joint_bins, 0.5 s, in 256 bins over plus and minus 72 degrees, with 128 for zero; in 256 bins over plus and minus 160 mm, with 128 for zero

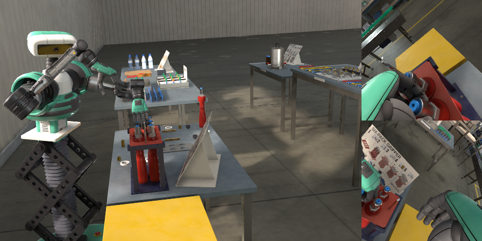R joints 98 70 -54 127 89 -94 43, 397 -205 491, 1 -1 -100, 97 24 0, 38, tips 15 20 125, 21 73 126, 4 73 126, -12 74 122, -28 76 109. L joints 68 30 -62 105 75 -71 -7, 449 -34 277, -1 0 -100, -30 95 0, 19, tips 14 -29 124, 21 -64 125, 4 -63 125, -13 -59 122, -28 -61 110. Torso joints 287. Base. Camera 977 -1678 799, -18 94 -28, 98 17 -5

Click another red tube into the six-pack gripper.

128 128 128 128 128 128 128 101 128 128 128 128 128 128 128 128 128 128 128 128 128 128 128 128 128 128 128 128 128 128 66 125 160 141 129 110 134 128 118 131 128 126 128 128 125 128 128 128 128 128
